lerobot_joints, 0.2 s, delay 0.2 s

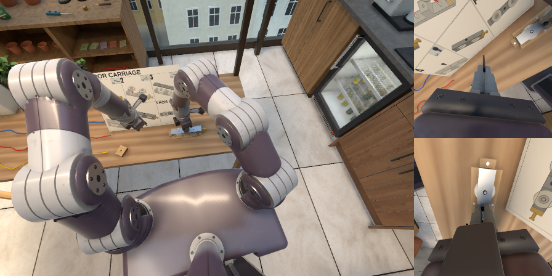R joints -22 52 25 78 -1 24 -76, 463 -25 40, 0 0 -100, 99 16 0, 8. L joints -2 20 39 99 -3 2 129, 478 172 152, 34 -1 -94, -79 -55 -28, 4. Torso joints 856. Camera 4 -16 831, 43 -11 -90, -26 -97 0
{"right_j1.pos": -22.3, "right_j2.pos": 52.5, "right_j3.pos": 25.2, "right_j4.pos": 77.6, "right_j5.pos": -0.6, "right_j6.pos": 24.5, "right_j7.pos": -76.1, "right_grip.pos": 9, "left_j1.pos": -2.5, "left_j2.pos": 19.5, "left_j3.pos": 39.4, "left_j4.pos": 99.2, "left_j5.pos": -3.2, "left_j6.pos": 1.8, "left_j7.pos": 128.7, "left_grip.pos": 5, "t1.pos": 856.0}

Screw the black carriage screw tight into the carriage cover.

{"right_j1.pos": -22.0, "right_j2.pos": 52.3, "right_j3.pos": 25.5, "right_j4.pos": 77.5, "right_j5.pos": 1.2, "right_j6.pos": 24.4, "right_j7.pos": -21.2, "right_grip.pos": 0, "left_j1.pos": -2.5, "left_j2.pos": 19.6, "left_j3.pos": 39.3, "left_j4.pos": 99.2, "left_j5.pos": -3.1, "left_j6.pos": 1.7, "left_j7.pos": 128.7, "left_grip.pos": 0, "t1.pos": 856.1}
